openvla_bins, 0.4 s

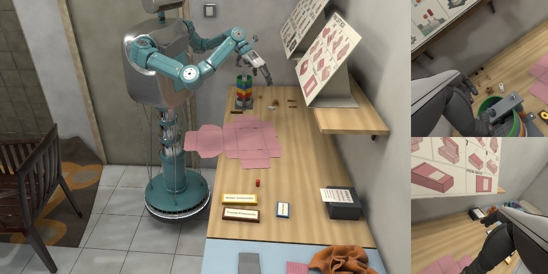R 264 -271 1510, 33 74 59, 40 45 -80, 96, tips 15 -17 120, 21 110 123, 4 111 122. L 249 -438 2068, 3 92 40, -99 -2 11, 25, tips 16 -19 106, 17 -75 108, 6 -44 74. Base. Camera 988, -5 -85 -53

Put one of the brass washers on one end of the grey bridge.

128 128 128 128 128 128 255 128 128 128 128 128 128 128 128 128 128 134 116 130 128 128 64 128 127 128 128 129 128 128 128 128 128 128 128
